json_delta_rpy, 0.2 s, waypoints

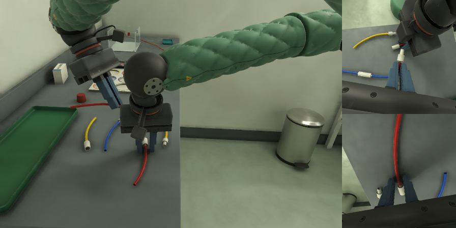R 800 423 14, 19 -11 -98, 50 87 0, 19. L 878 458 112, -42 -23 -88, -48 87 0, 5. Camera 372 703 391, 67 -56 -48, -62 -78 4

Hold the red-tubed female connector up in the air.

{"right": {"position": {"x": 0.0, "y": 0.3, "z": 0.1}, "grip": 0.00}, "left": {"position": {"x": 0.1, "y": 0.0, "z": 0.0}, "grip": 0.00}}
